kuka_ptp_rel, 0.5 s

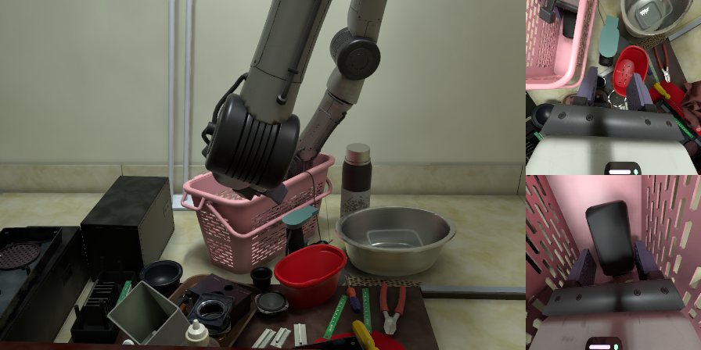R joints 7 8 -26 26 -140 19 -75, 290 -243 49, 21 13 -97, 89 -45 13, 62. L joints 13 27 -70 90 65 -49 107, 233 13 280, -26 -61 -74, -92 39 0, 47. Torso joints 21. Base. Camera -82 942 788, 30 -85 -43, -95 -32 -3

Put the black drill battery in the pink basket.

R: PTP_REL {A1 -11.68, A2 6.25, A3 2.66, A4 30.97, A5 -13.71, A6 15.77, A7 16.65}
L: PTP_REL {A1 0.08, A2 -0.03, A3 0.02, A4 -0.07, A5 0.07, A6 -0.03, A7 -0.06}
